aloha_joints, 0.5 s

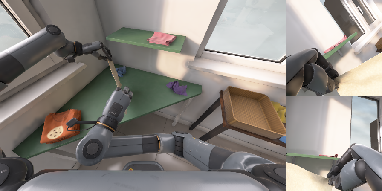R joints 33 -3 -77 108 -71 -115 95, 397 93 1097, 87 2 -48, 41 -57 72, 0, tips 15 39 123, 23 47 124, 6 50 126, -13 47 121. L joints 57 76 -45 89 144 -47 -55, 651 201 1101, 22 -53 -82, -42 71 -57, 0, tips 14 -42 123, 24 -49 125, 6 -50 126, -13 -48 121. Torso joints 646. Base. Head 0 50. Camera 127 1 1396, 64 0 -77, 0 -100 0
[0.999, 1.333, -0.784, 1.556, 2.510, -0.814, -0.952, 0.00, 0.014, -0.042, 0.123, 0.024, -0.049, 0.125, 0.006, -0.050, 0.126, -0.013, -0.048, 0.121, 0.576, -0.051, -1.345, 1.885, -1.237, -2.014, 1.651, 0.00, 0.015, 0.039, 0.123, 0.023, 0.047, 0.124, 0.006, 0.050, 0.126, -0.013, 0.047, 0.121, 0.646, 0.000, 0.000, 0.000, 0.001, 0.881]

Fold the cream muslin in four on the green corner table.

[0.967, 1.286, -0.818, 1.588, 2.468, -0.721, -0.983, 0.00, 0.020, -0.070, 0.110, 0.022, -0.032, 0.116, 0.006, -0.039, 0.120, -0.013, -0.048, 0.121, 0.407, 0.028, -1.333, 1.903, -1.328, -1.885, 1.728, 0.00, 0.020, 0.068, 0.110, 0.023, 0.032, 0.117, 0.006, 0.038, 0.120, -0.013, 0.048, 0.121, 0.646, 0.000, 0.000, 0.000, 0.001, 0.881]
